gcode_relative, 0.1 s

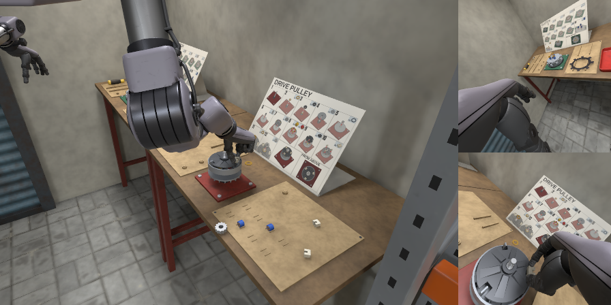R 263 -398 112, 7 -1 -100, 75 -66 6, 4, tips 14 33 124, 22 61 125, 5 44 69, -11 40 60, -27 38 55. L 593 425 260, 0 0 -100, -100 0 0, 96, tips 15 12 123, 26 -105 124, 5 -106 125, -16 -106 122, -40 -102 103. Base. Camera -541 -424 594, 86 5 -50, 6 -100 0

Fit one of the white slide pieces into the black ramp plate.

T1 G91 G1 X-0.2 Y0.7 Z2.0 A0.0 B0.0 C0.0 S0.0
